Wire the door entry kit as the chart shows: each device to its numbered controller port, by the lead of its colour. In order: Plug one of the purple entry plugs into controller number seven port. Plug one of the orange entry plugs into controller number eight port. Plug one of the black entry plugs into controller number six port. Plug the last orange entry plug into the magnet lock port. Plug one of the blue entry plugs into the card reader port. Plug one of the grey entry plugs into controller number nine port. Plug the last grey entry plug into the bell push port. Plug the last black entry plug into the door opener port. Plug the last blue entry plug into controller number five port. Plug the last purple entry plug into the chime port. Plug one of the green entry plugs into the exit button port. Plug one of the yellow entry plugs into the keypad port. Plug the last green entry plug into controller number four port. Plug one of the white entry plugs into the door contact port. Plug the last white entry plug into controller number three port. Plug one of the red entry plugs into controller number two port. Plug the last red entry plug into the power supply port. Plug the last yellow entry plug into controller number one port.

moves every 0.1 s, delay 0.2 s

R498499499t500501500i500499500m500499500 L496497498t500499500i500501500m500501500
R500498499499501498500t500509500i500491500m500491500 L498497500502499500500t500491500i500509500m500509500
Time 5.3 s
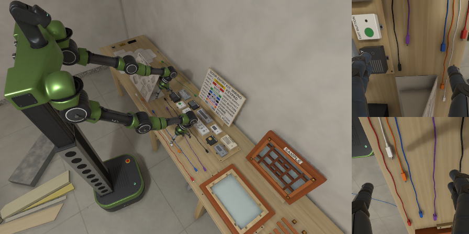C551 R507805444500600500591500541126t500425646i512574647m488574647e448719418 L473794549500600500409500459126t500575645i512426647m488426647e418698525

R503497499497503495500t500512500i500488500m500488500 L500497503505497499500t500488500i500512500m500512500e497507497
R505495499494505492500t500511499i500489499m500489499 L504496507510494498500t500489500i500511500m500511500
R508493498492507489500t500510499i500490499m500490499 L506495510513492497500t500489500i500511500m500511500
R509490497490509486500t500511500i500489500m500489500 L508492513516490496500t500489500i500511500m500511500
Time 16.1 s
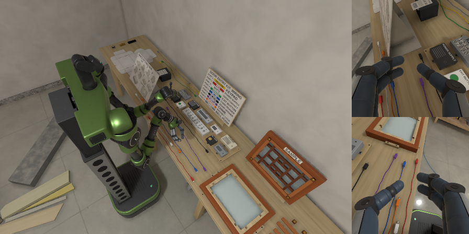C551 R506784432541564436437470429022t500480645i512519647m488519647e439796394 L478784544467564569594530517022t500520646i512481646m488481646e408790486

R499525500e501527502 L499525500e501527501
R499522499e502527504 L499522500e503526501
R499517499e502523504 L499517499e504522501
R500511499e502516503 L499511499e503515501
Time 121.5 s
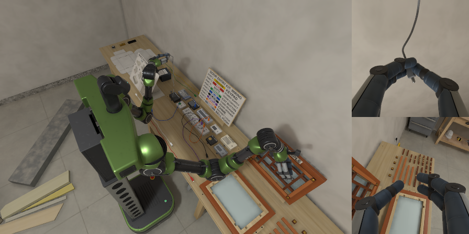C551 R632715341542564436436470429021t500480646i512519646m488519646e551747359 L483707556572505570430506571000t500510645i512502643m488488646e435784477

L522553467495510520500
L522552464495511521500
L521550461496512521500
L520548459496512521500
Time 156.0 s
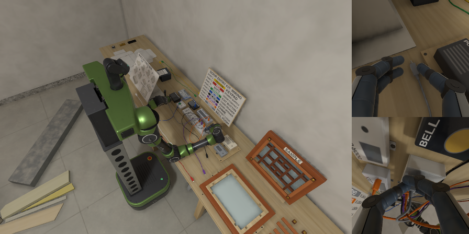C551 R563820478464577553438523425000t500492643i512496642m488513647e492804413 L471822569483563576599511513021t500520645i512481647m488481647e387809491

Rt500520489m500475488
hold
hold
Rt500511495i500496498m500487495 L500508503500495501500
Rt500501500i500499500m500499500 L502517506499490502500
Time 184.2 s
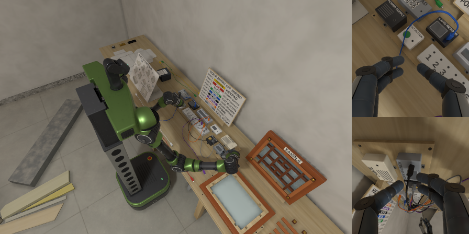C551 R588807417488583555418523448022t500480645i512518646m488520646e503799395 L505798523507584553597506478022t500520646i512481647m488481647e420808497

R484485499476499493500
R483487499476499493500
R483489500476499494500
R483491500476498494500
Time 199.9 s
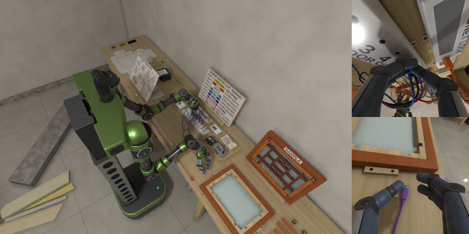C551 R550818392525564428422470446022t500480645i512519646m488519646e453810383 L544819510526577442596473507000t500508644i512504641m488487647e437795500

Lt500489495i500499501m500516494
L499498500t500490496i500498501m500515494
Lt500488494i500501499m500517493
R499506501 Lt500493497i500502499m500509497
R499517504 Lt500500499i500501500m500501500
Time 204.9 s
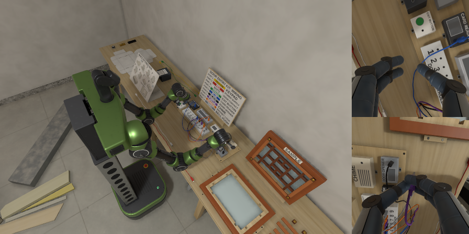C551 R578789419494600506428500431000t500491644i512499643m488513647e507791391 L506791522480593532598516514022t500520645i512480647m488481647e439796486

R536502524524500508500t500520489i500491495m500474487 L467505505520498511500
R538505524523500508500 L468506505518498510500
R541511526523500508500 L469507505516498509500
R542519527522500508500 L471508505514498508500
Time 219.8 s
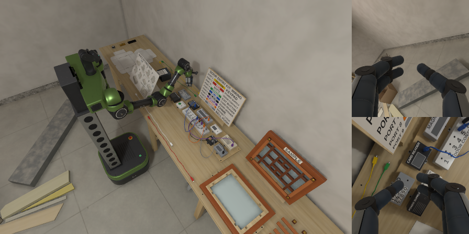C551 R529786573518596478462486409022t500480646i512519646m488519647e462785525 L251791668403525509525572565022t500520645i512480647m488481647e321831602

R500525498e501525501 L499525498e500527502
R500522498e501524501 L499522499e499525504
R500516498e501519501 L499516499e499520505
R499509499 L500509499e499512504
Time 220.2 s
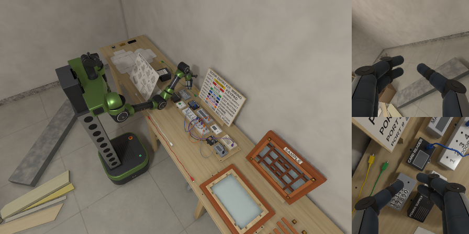C551 R529795573518596478462486409022t500480646i512519646m488519647e462794525 L251799668404525509525572565022t500520645i512480647m488481647e320840602

hold
hold
hold
R506504505498499497500
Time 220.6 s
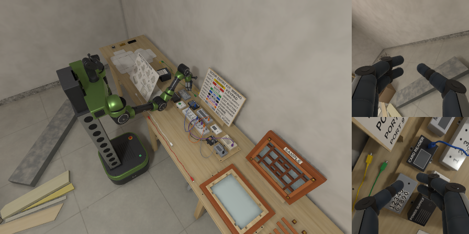C551 R529797573518596478462486409022t500480646i512519646m488519647e462796525 L251802668404525509525572565022t500520645i512480647m488481647e320843603

R512509511496498494500
R516513517493497490500
R518515520490496487500
R520516522488495485500
R521517524487494483500
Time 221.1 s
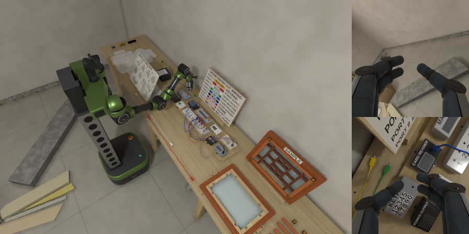C551 R533800577526593473463484409022t500480646i512519646m488519647e460795528 L251802668404525509525572565022t500520645i512480647m488481647e320843603

R521518523487494482500
R519519522488494483500
R516523519489494485500
R513527514491495488500
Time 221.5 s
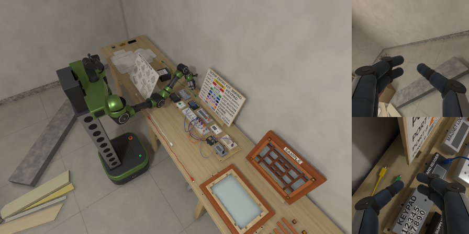C551 R541806585544582462465477409022t500480646i512519646m488519647e456793533 L251802668404525509525572565022t500520645i512480647m488481647e320843603

R508529509494497492500
R505527504
R502518501
hold
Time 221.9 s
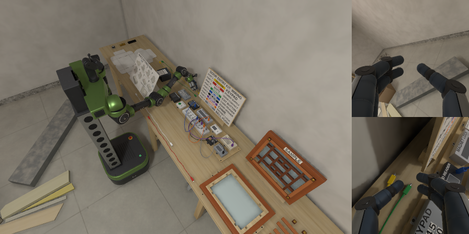C551 R545815590555571457466472410022t500480646i512519646m488519647e454793535 L251802668404525509525572565022t500520645i512480647m488481647e320843603

hold
R499500498
hold
hold
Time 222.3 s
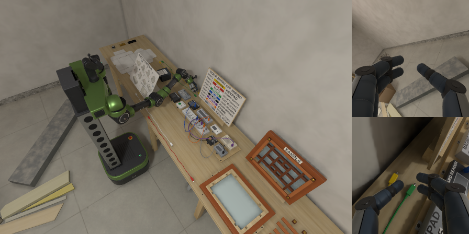C551 R546818591556571457466472410022t500480646i512519646m488519647e454794535 L251802668404525509525572565022t500520645i512480647m488481647e320843603

R499508497501499500500
R499516496
R498523495501498499500
R497524496500498499500
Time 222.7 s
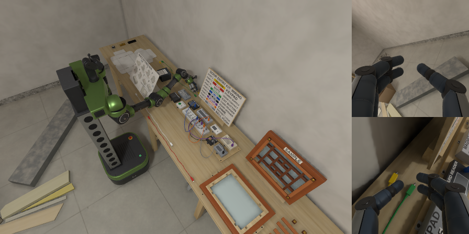C551 R546819590556571457466472410022t500480646i512519646m488519647e453796534 L251802668404525509525572565022t500520645i512480647m488481647e320843603

R497523498500498500500
R497520499500498500500
R498517500
R499513500
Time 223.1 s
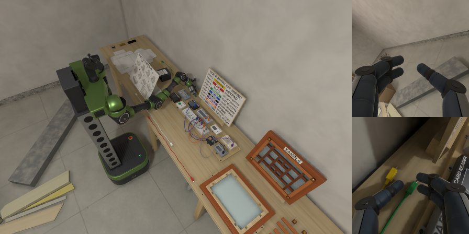C551 R545827590557571458468473409022t500480646i512519646m488519647e452801532 L251802668404525509525572565022t500520645i512480647m488481647e320843603

R500507500
hold
hold
Rt500498500
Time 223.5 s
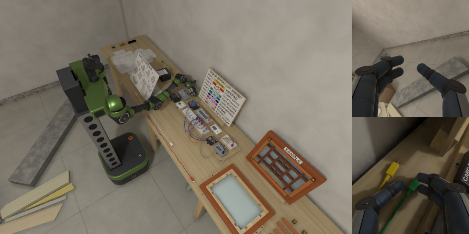C551 R545831590558570459469473409020t500481645i512519646m488519647e452802532 L251802668404525509525572565022t500520645i512480647m488481647e320843603

hold
Rt500497501
R499503498t500503501i500496500m500495500
hold
Rt500504501m500494500
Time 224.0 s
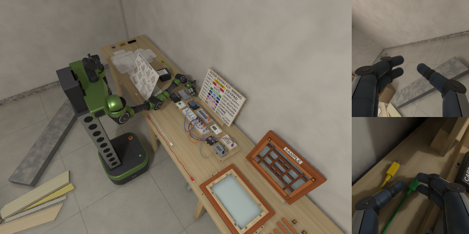C551 R545831590558570459469473409020t500482645i512519646m488519647e452802532 L251802668404525509525572565022t500520645i512480647m488481647e320844603

Rt500504500i500496500m500494499
Rt500504500i500496500m500494499
Rt500499500i500496500m500499500
Rt500499500i500496500
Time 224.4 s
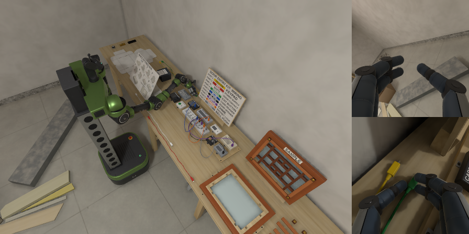C551 R545831591558571459469473409010t500486645i512514646m488513647e452802532 L251802668404525509525572565022t500520645i512480647m488481647e320844603

Ri500496500
Ri500496500
Ri500496500
Ri500496500
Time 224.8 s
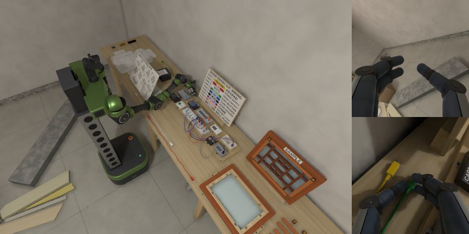C551 R545831590558571459469473409007t500486645i512509646m488513647e452802532 L251802668404525509525572565022t500520645i512480647m488481647e320844603

Rt500509496i500494497m500493497
Rt500518491i500488493m500485493
Rt500525486i500484490m500478490
Rt500521488i500488493
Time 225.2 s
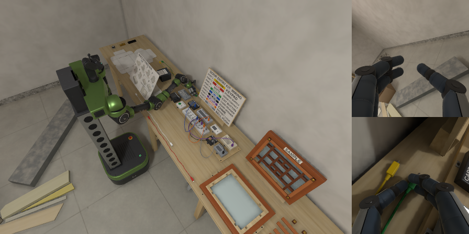C551 R545831590558571459469473409000t500490644i512501643m488513646e452802532 L251802668404525509525572565022t500520645i512480647m488481647e320844603

Rt500519490i500491495m500477489
Rt500518491m500476489
Rm500476488
hold
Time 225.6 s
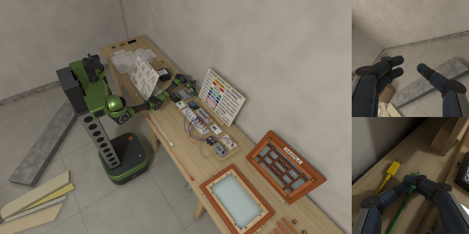C551 R545831590558571459469473409000t500492642i512498641m488513647e452802532 L251802668404525509525572565022t500520645i512480647m488481647e320844603

hold
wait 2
R499497498
R498489499
R497478502
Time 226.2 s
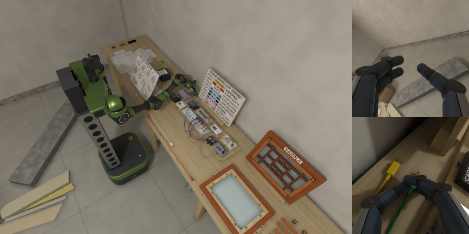C551 R545831590558571459469473409000t500492642i512498641m488513647e452802532 L251802668404525509525572565022t500520645i512480647m488481647e320844603

R496468505t500512495i500496498m500479490
R495466506t500506498i500500501m500483493
R495468506t500503499i500502501m500486494
R496475504t500504499
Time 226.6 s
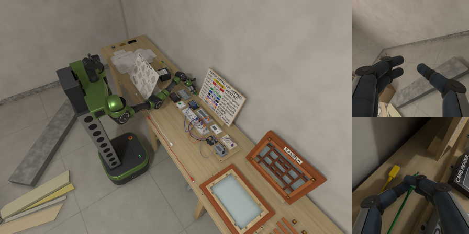C551 R544823592558571459469473409000t500491643i512498642m488513647e452799534 L251802668404525509525572565022t500520645i512480647m488481647e320843603

Rt500506498
hold
hold
hold
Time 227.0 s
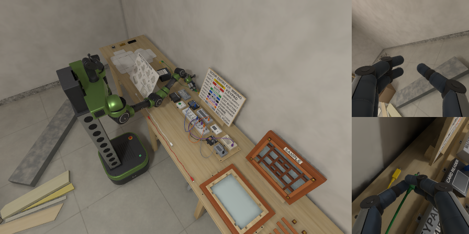C551 R543817593558571459469473409000t500489644i512500643m488513646e452796535 L251802668404525509525572565022t500520645i512480647m488481647e320844603

R499499499
R499501499
R500510498
R501521498
R502530497
R502532497
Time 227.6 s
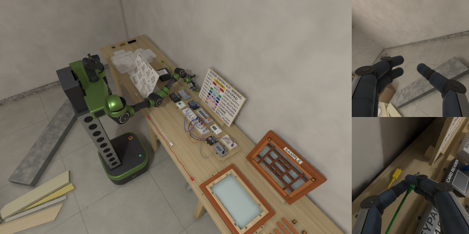C551 R543819593558571459469473409000t500490644i512500643m488513646e452797535 L251802668404525509525572565022t500520645i512480647m488481647e320844603

R501529497
R501523498
R500514498
hold
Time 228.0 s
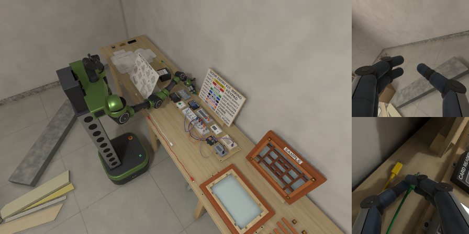C551 R544829593557571459469473409000t500490644i512500643m488513646e451800534 L251802668404525509525572565022t500520645i512480647m488481647e320844603

hold
Rt500509496i500498499m500484493
Rt500512495i500496498m500482492
Rt500514494i500494497m500480491
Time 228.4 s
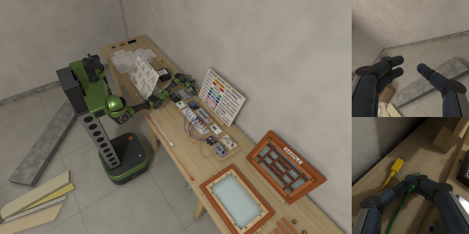C551 R544831593558571459469473409000t500490644i512500643m488512646e451800534 L251802668404525509525572565022t500520645i512480647m488481647e320843603

Rt500507497i500498499m500490496
Rt500499500i500501500m500499500
Rt500498500i500503501m500501500
Rt500497500i500504501m500503500
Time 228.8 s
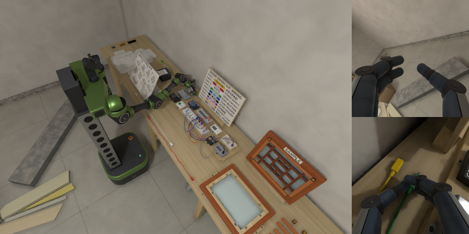C551 R544831593558571459469473409000t500490644i512498642m488513646e451800534 L251802668404525509525572565022t500520645i512480647m488481647e320844603

Rt500497500i500505501m500504500
Rt500494500i500512501m500507500
Rt500492501i500514503m500508501
Rt500490502i500512503m500505501
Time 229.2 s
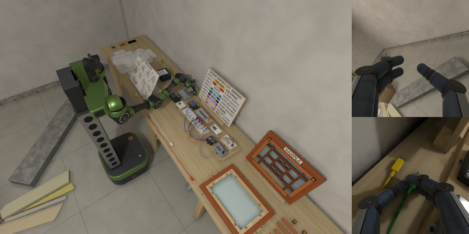C551 R544831593558571459469473409005t500486644i512503643m488515646e451800534 L251802668404525509525572565022t500520645i512480647m488481647e320844603

Rt500490502i500508502m500500501
Rt500490503i500505501m500498500
Rt500490503i500503501 L500499499
hold
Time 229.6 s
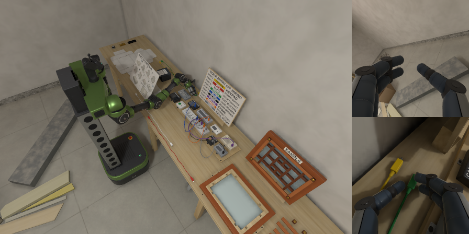C551 R544831593558571459469473409020t500481644i512516646m488521647e451800534 L251802668404525509525572565022t500520645i512480647m488481647e320843603

Rt500491503
hold
Rt500491503
Rt500491502
R500504499500501501500
R501504498500503501500t500491502
R502504498500505501500
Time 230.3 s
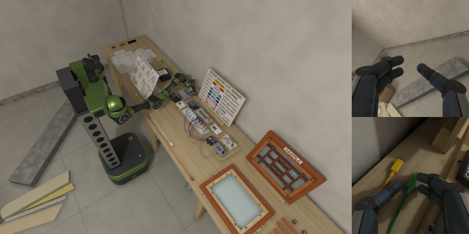C551 R544831593558571459468473409022t500479645i512519647m488519647e451800534 L251802668404525509525572565022t500520645i512480647m488481647e320843603

R502504497499507501500t500490502
R503504497499507501500
hold
R502504497500503500500
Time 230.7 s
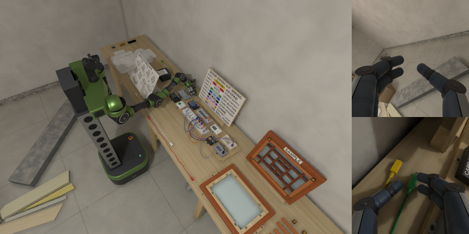C551 R544830593555571455463473411023t500478645i512519647m488519647e452796535 L250802668404525509525572565022t500520645i512480647m488481647e320843603

hold
hold
Rt500493502
hold
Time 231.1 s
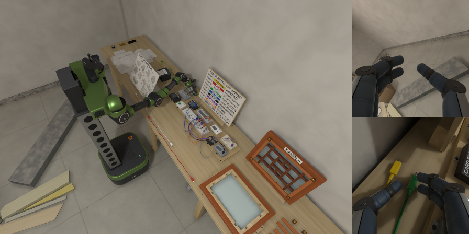C551 R545830593554571455460474412024t500477645i512519647m488519647e453794536 L250802668404525509525572565022t500520645i512480647m488481647e320843603

Rt500503501i500495500m500495500
Rt500504500
R500504496t500505500i500495500m500495500
Rt500505500i500495500m500495500
Rt500505500i500495500m500495500
Rt500504500i500495500m500495500
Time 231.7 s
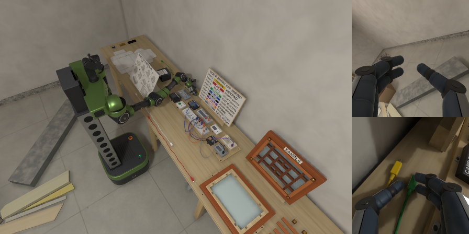C551 R545831593554571455460474412015t500482645i512514647m488514647e453794536 L251802668404525509525572565022t500520645i512480647m488481647e320844603

Rt500504500i500495500m500494500
Rt500499500i500495500m500499500
Rt500504498i500497498m500496498
Rt500515493i500490495m500488494
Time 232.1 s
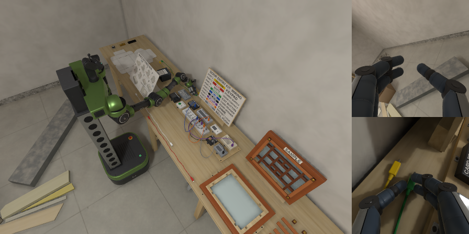C551 R545831592554571454460473412006t500486646i512508647m488511647e453794536 L251802668404525509525572565022t500520645i512480647m488481647e320843603

Rt500524488i500484491m500481491
Rt500523487i500485492m500477489
Rt500520489
Rm500475488
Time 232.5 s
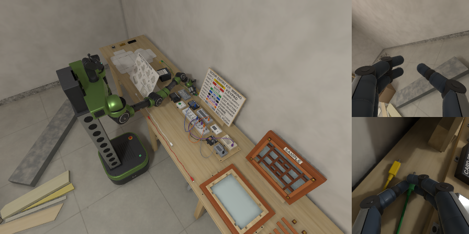C551 R545831592554571454460473412000t500491643i512498642m488512647e453794536 L251802668404525509525572565022t500520645i512480647m488481647e320843603

Rt500518490
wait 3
R499497498
R498489499
R497479501
R495469504t500513494i500496497m500478489
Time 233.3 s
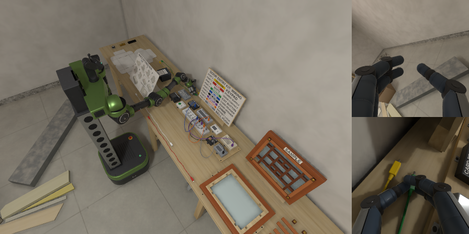C551 R545831592554571454460473412000t500492643i512497642m488512647e453794536 L251802668404525509525572565022t500520645i512480647m488481647e320844603

R494466505t500507498i500500501m500482492
R493467505t500504499i500502501m500484493
R495475503
R497485501
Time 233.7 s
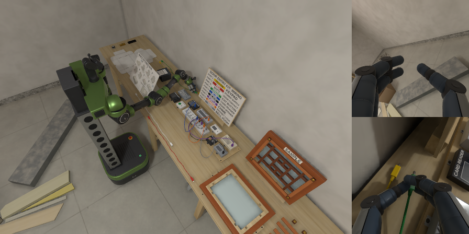C551 R543821594554571454460473412000t500491643i512499643m488512647e453791538 L251802668404525509525572565022t500520645i512480647m488481647e320843603

hold
hold
hold
R499488498
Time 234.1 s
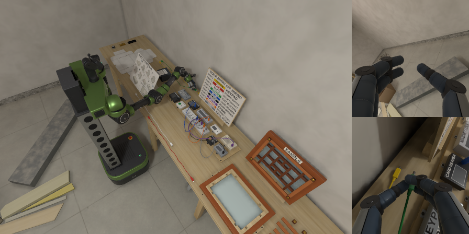C551 R542817595554571454460473412000t500490644i512499643m488512647e452789538 L251802668404525509525572565022t500520645i512480647m488481647e320843603

R499477497
R499462494502500500500
R499453491504499499500
R498443489507498498500
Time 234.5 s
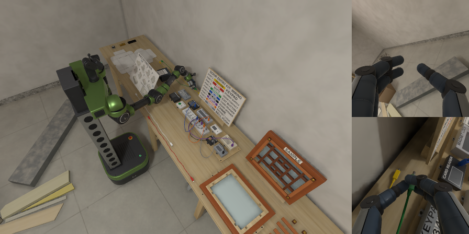C551 R542811594554571454460473412000t500490644i512499643m488512647e453788539 L251802668404525509525572565022t500520645i512480647m488481647e320843603

R497437487508498496500
R494432487510497496500
R492431487511497495500t500509497i500498499m500483492
R489431489513496495500t500511495i500496498m500481491
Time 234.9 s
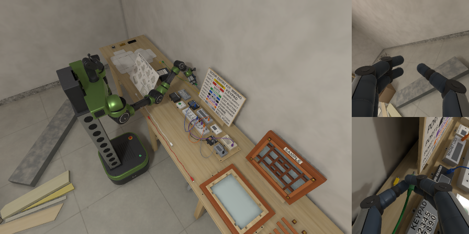C551 R542791591557573462462483409000t500490644i512499643m488511647e454788537 L251802668403525509525572565022t500520645i512480647m488481647e320843603

R488431491513496494500t500514494i500494497m500479490
R486431493514496494500t500508497i500499499m500483492
R485432494515496494500t500505499i500501501m500485493
R483432494516496494500t500505498
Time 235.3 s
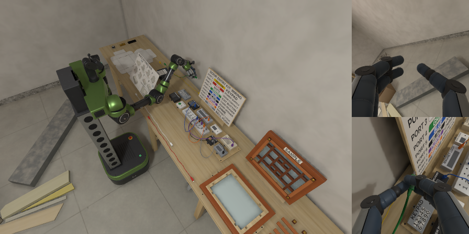C551 R538768589564573477466499406000t500490644i512498642m488511647e455786537 L251802668403525509525572565022t500520645i512480647m488481647e320843603

R482432495516496493500t500506498
R481433496516496493500t500508497m500485493
R480433498516495493500
R478434499517495493500
